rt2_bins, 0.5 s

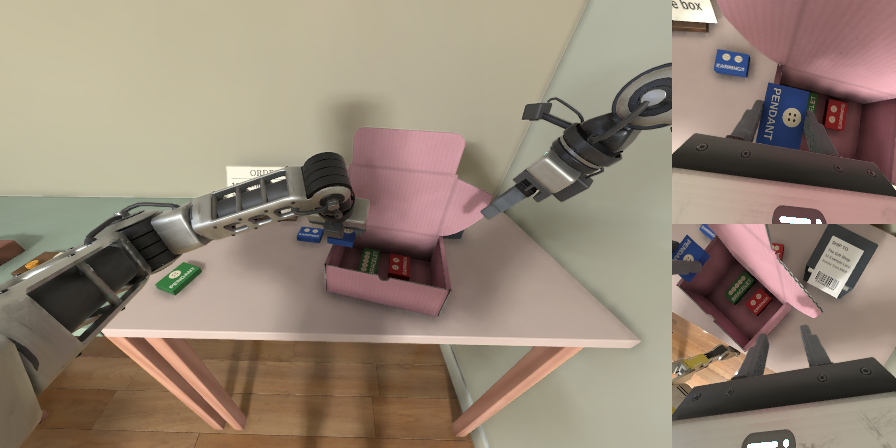R 541 -181 1141, 30 36 -89, 80 -59 3, 45. L 520 102 1052, 57 -1 -82, -1 -100 0, 56. Base. Head 14 36. Camera 125 21 1358, 79 20 -59, 24 -97 0

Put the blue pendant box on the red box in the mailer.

0 165 118 147 122 139 197 150 149 38 124 128 127 125 135 128 128 128 128 128
